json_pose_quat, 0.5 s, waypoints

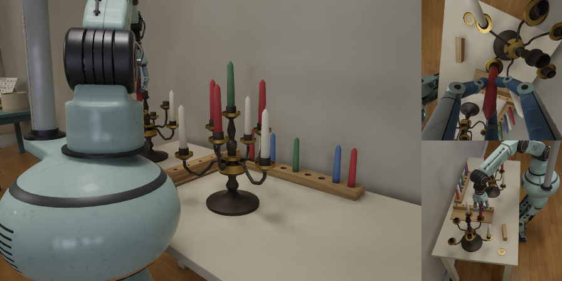R 381 537 1041, 1 -1 -100, 99 -17 1, 14, tips 0 -15 146, 13 7 146, -13 8 147. Base. Camera -298 -591 1172, 66 70 -26, 72 -69 -3
{"arm": {"position": [0.381, 0.537, 1.041], "rotation": [0.005, 0.765, 0.644, 0.002], "gripper": 0.014, "thumb": [0.000, -0.015, 0.146], "index": [0.013, 0.007, 0.146], "middle": [-0.013, 0.008, 0.147]}, "base": [0.000, 0.000, 0.000]}

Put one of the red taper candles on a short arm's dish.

{"arm": {"position": [0.382, 0.537, 1.036], "rotation": [0.005, 0.762, 0.647, 0.002], "gripper": 0.000, "thumb": [0.000, -0.005, 0.142], "index": [0.000, 0.000, 0.139], "middle": [0.001, 0.000, 0.140]}}
